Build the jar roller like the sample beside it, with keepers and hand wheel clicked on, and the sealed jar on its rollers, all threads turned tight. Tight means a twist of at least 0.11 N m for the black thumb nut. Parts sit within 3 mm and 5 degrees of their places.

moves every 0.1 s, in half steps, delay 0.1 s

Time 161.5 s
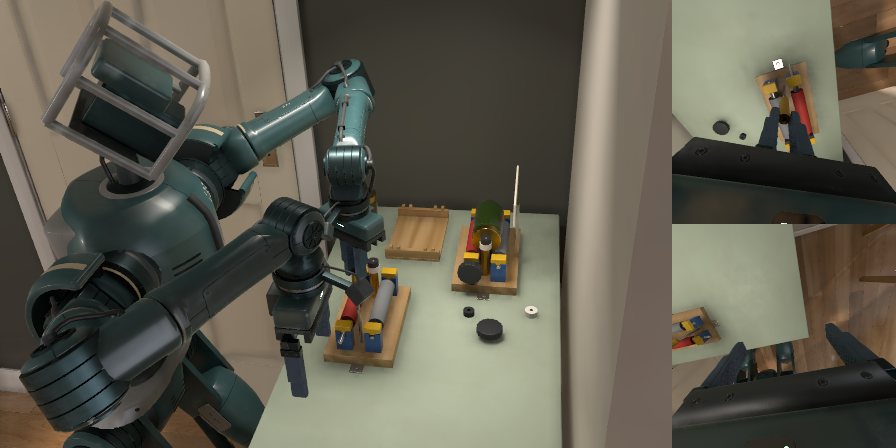C533 R477679438500600500477500403110e426629384 L492699514500600500427501569015e495641590

L500510500
L500510500
L500510500e500498500
L500508500
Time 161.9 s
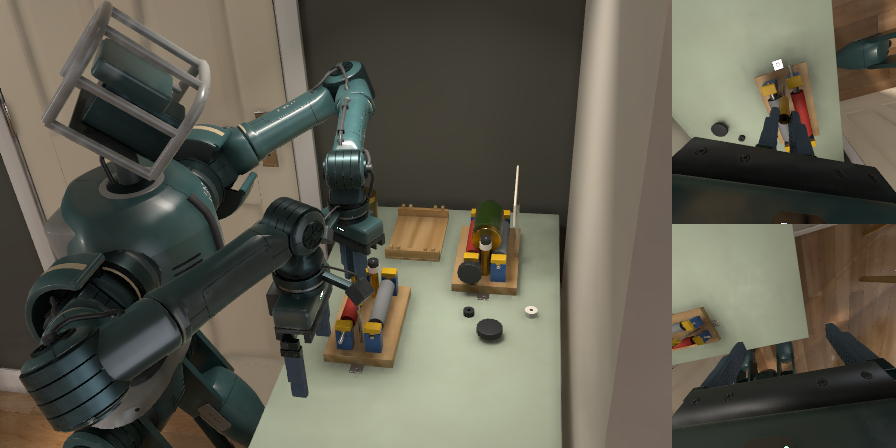C533 R477679438500600500477500403110e426629384 L492701514501600499427501569015e495642590

L500508500
L500506500
L500504500
hold
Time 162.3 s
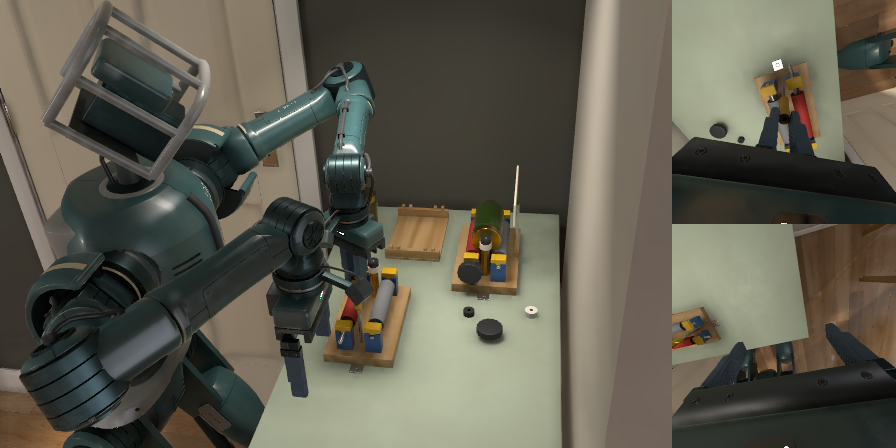C533 R477679438500600500477500403110e426629384 L492703514501600499427501569015e495642590

hold
hold
L500504500
L500510500
L498510499
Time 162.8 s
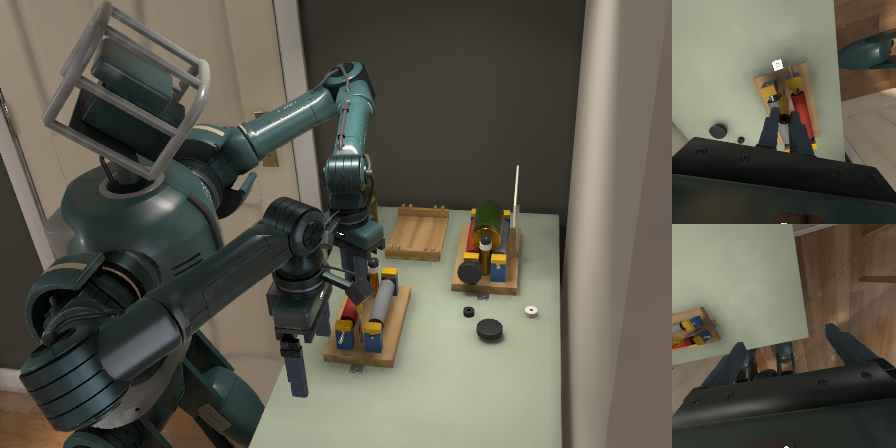C533 R477679438500600500477500403110e426629384 L492704514501600499427501569015e495642590

L499504497
hold
L499506497
L500508500
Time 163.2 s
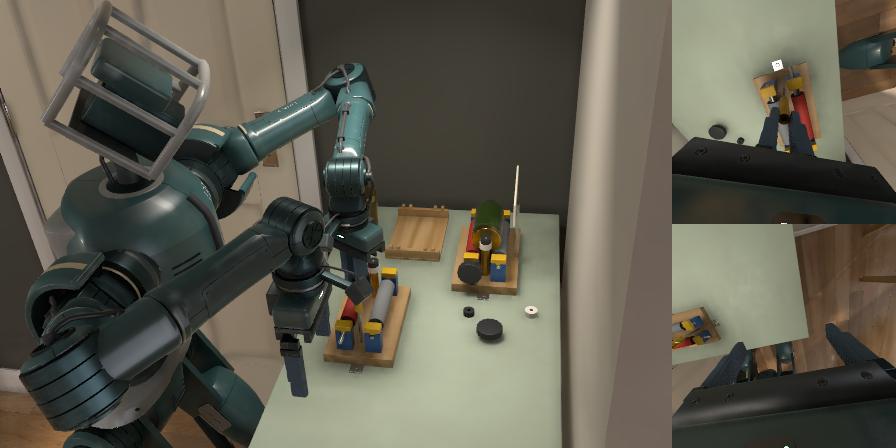C533 R477679438500600500477500403110e426629384 L492705514501600499427501569015e495643589

L500510500
L500508500
hold
hold
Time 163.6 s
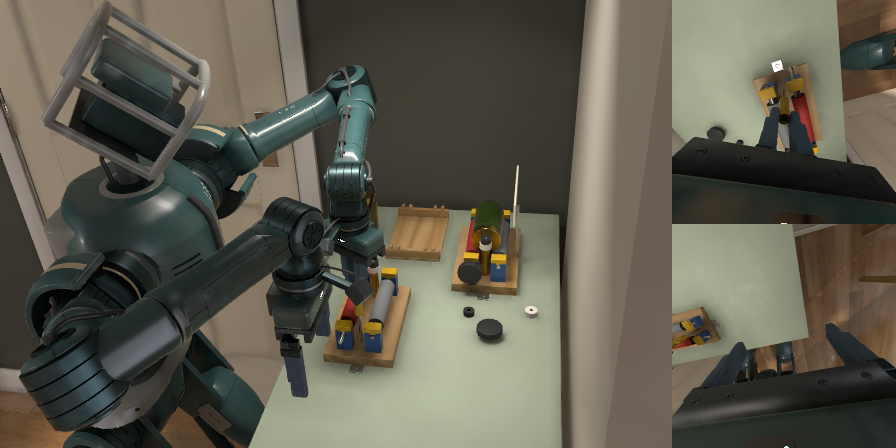C533 R477679438500600500477500403110e426629384 L492707514501600499427501569015e496644589

hold
L500512500
L502528501
L500546500
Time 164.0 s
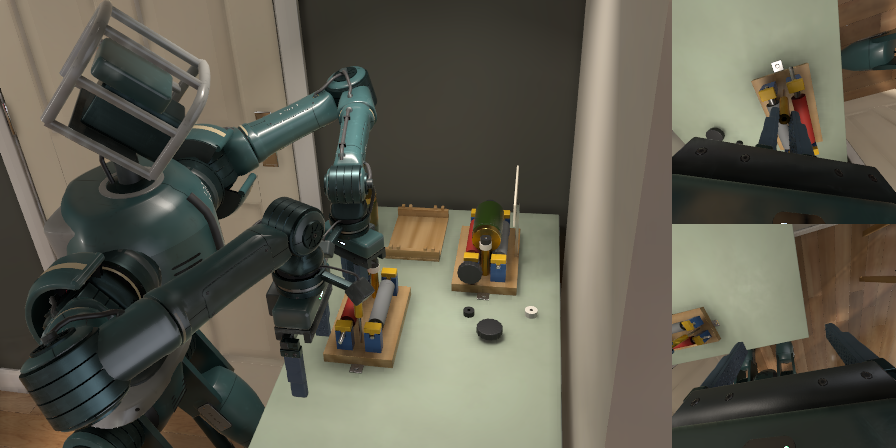C533 R477678438500600500477500403110e426629384 L492709514501600499427501569015e496644589

L500556500
L500554500e507524495
L500544500e506518494
L500530500e504510497
